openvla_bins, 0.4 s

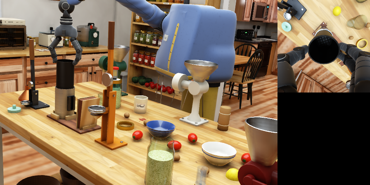R -369 -164 1627, -8 96 25, 100 8 -2, 80, tips 0 -53 176, 15 50 178, -15 50 178. Base. Camera 591, 8 -96 -25

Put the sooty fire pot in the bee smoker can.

125 163 137 128 128 128 109 128 128 128 128 128 128 128 128 128 128 128 128
